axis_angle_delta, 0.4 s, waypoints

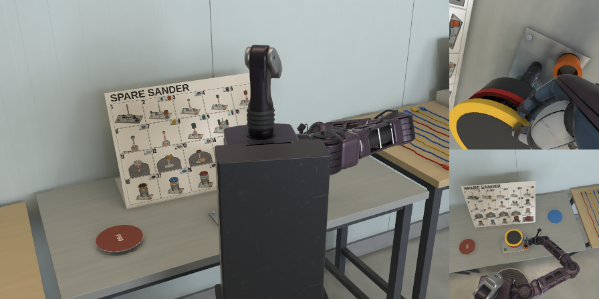R 441 -80 178, 1 100 -8, 6 -8 -100, 1, tips 13 36 104, 19 51 105, 5 49 105, -8 36 47, -18 35 43. Base. Camera -1098 161 952, 91 -6 -42, -8 -100 -4

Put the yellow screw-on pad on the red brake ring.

position: 0.1 -0.1 -0.1; rotation: 0.80 -0.07 -0.60 0.1; gripper: 0.0; thumb: 0.0 0.4 -0.2; index: 0.0 -0.2 -0.1; middle: 0.0 -0.3 0.0; ring: 0.0 0.0 0.0; little: 0.0 0.0 0.0
base: 0.0 0.0 0.0
